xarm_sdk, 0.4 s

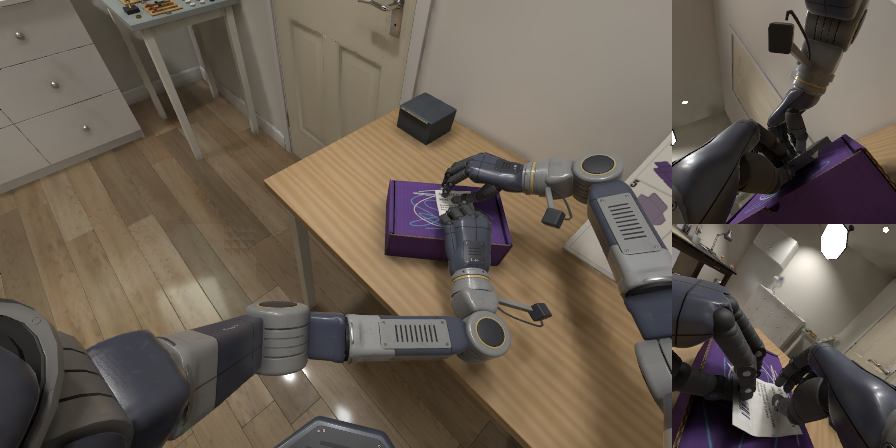R 619 -128 878, 14 45 -88, 26 84 47, 9, tips 16 36 124, 21 61 125, 4 60 126, -13 62 122, -27 63 109. L 551 -146 879, 84 10 -53, -52 -7 -85, 0, tips 16 -42 124, 21 -53 124, 4 -53 126, -12 -50 121, -27 -51 109. Base. Head 12 52. Camera 106 14 1385, 60 13 -79, 21 -98 0
right.set_servo_cartesian([619.0, -127.9, 877.9, 151.9, 0.1, 163.0])
right.set_gripper_position(80)
right.move_thumb(15.6, 36.4, 124.0)
right.move_index(21.2, 60.7, 125.5)
right.move_middle(4.3, 60.3, 125.6)
right.move_ring(-12.6, 61.7, 121.8)
right.move_little(-27.5, 63.3, 109.2)
left.set_servo_cartesian([550.6, -145.7, 878.9, -121.8, -0.1, -82.9])
left.set_gripper_position(0)
left.move_thumb(15.6, -42.2, 124.2)
left.move_index(21.3, -53.2, 124.5)
left.move_middle(4.3, -53.4, 125.5)
left.move_ring(-12.2, -49.7, 120.7)
left.move_little(-27.4, -51.4, 109.2)
base.move(0.0, 0.0, 0.0)
head.move(12.0, 51.9)

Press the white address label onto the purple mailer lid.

right.set_servo_cartesian([618.6, -127.5, 872.3, 152.1, 0.0, 163.1])
right.set_gripper_position(197)
right.move_thumb(13.6, 22.4, 125.9)
right.move_index(21.2, 61.3, 124.8)
right.move_middle(4.3, 60.5, 125.6)
right.move_ring(-12.6, 61.5, 121.1)
right.move_little(-27.6, 63.2, 109.2)
left.set_servo_cartesian([551.3, -145.5, 881.0, -121.9, -0.1, -82.8])
left.move_thumb(15.5, -42.7, 124.2)
left.move_index(21.2, -53.2, 124.5)
left.move_middle(4.3, -53.4, 125.6)
left.move_ring(-12.1, -49.3, 120.5)
left.move_little(-27.4, -51.3, 109.2)
